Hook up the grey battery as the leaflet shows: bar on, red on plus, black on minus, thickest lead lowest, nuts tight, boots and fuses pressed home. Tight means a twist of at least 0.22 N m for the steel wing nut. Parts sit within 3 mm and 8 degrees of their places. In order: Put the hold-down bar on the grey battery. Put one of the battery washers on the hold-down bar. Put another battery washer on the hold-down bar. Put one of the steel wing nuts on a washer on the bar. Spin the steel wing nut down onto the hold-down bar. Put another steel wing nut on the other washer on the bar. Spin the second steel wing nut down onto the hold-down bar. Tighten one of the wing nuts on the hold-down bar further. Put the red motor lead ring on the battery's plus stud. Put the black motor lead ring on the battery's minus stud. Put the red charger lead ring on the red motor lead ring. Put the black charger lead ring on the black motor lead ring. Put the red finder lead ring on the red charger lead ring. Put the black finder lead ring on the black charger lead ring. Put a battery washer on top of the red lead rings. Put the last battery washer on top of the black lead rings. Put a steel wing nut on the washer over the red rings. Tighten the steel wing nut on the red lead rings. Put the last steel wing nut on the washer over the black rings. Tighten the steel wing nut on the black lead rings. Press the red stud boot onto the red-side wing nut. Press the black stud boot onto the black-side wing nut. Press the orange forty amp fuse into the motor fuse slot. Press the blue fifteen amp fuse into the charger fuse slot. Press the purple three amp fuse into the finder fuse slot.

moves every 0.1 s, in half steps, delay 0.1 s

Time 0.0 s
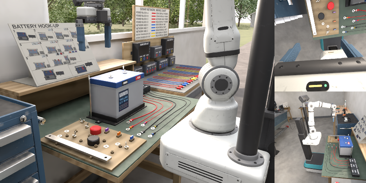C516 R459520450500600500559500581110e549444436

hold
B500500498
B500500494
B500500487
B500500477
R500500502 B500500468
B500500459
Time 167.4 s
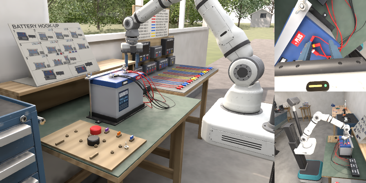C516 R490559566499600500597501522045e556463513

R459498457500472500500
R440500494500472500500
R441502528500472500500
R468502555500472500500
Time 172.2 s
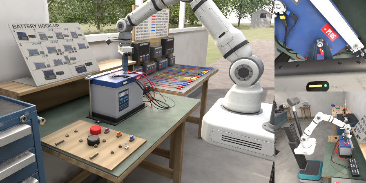C516 R479562561499600500471500596015e550467513

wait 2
R498498500500544500500
R498498500500588500500
R498500500500606500500
R500500500500608500500
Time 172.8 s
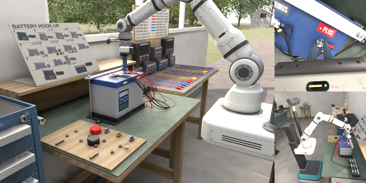C516 R479562561500600500512500599015e550467513

R500500502500608502500
R500500502500608502500
R500500502500608500500
R500500502500608500500
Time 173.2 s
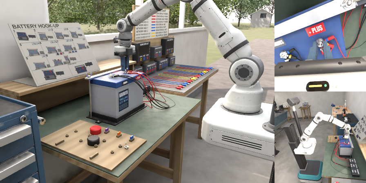C516 R479562561500600500586500552015e550467512

R500500502500608500500
R500500502500606500500
R500500502500606500500
R500500502500608500500
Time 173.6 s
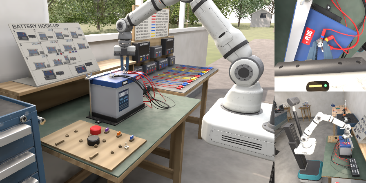C516 R479562561500600500597500475015e549467513

R500500502500608500500
R500500500500604502500
R500500500500580502500
R500500500500466498500
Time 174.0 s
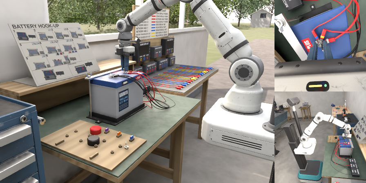C516 R479562561500600500561500421015e549467513

hold
R500500500500474500500
hold
hold
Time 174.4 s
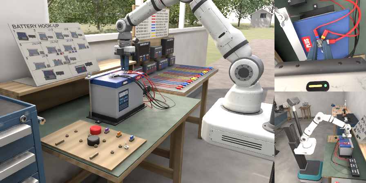C516 R479562561500600500577500436015e549467513

R500500500500498500513
hold
hold
hold
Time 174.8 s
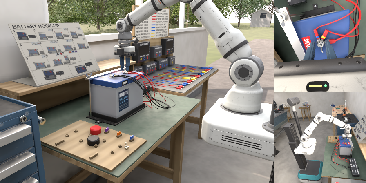C516 R479562561500600500577500436028e549467513

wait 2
R500478500
R500460494500498500500
R501452474500488500500
R504458448500472500520
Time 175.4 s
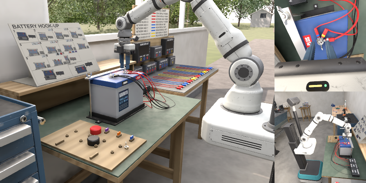C516 R479557560500600500578500438028e551465510

R505478414500452500500
R505496384500436500500
R506510370500428500500
R506518368498426500500
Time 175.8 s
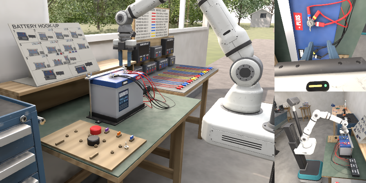C516 R480553544500600500594500466040e555459502

R506528370498424500500
R504536370498424500500
R506546372498424500500
R506554378498424500500
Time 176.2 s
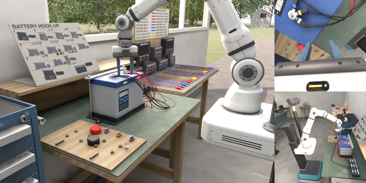C516 R481560512500600500596500529048e558454488

R506564382498426500500
R503570384498428500500
R505574386498426500500
R505574388498426502500
